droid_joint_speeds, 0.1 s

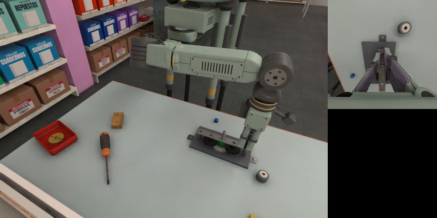R joints -5 109 -85 94 -71 93 2, 532 421 67, 0 0 -100, 99 14 0, 7. Torso joints 597. Base. Camera 1002 440 520, -64 -45 -63, -57 82 0

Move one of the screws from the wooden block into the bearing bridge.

[-0.01, 0.00, 0.00, -0.01, 0.00, 0.01, -0.01, 1.00, 0.001, 0.000, 0.000, 0.00]
